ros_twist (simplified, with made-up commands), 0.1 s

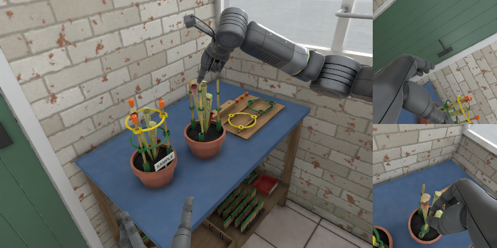R 692 -87 353, 34 25 -91, 58 -81 0, 0, tips 15 37 124, 16 55 126, 6 45 65, -10 42 57, -22 41 52. L 449 307 303, 81 -57 8, -58 -81 10, 96, tips 15 12 123, 21 -106 124, 4 -106 125, -13 -107 122, -28 -104 102. Base. Camera 192 446 679, 61 -55 -56, -71 -70 -9

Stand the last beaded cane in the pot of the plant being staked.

right_twist: {linear: {x: 0.007, y: 0.001, z: -0.001}, angular: {x: -0.02, y: -0.02, z: 0.04}}
right_gripper: {position: 0.000}
right_thumb: {thumb_x: 0.000, thumb_y: 0.000, thumb_z: 0.000}
right_index: {index_x: 0.000, index_y: 0.000, index_z: 0.000}
right_middle: {middle_x: 0.000, middle_y: 0.000, middle_z: 0.000}
right_ring: {ring_x: 0.000, ring_y: 0.000, ring_z: 0.000}
right_little: {little_x: 0.000, little_y: 0.000, little_z: 0.000}
left_twist: {linear: {x: 0.003, y: 0.005, z: -0.003}, angular: {x: 0.00, y: 0.00, z: 0.00}}
left_gripper: {position: 0.096}
left_thumb: {thumb_x: 0.000, thumb_y: 0.000, thumb_z: 0.000}
left_index: {index_x: 0.000, index_y: 0.000, index_z: 0.000}
left_middle: {middle_x: 0.000, middle_y: 0.000, middle_z: 0.000}
left_ring: {ring_x: 0.000, ring_y: 0.000, ring_z: 0.000}
left_little: {little_x: 0.000, little_y: 0.000, little_z: 0.000}
cmd_vel: {linear: {x: 0.000, y: 0.000}, angular: {z: 0.00}}
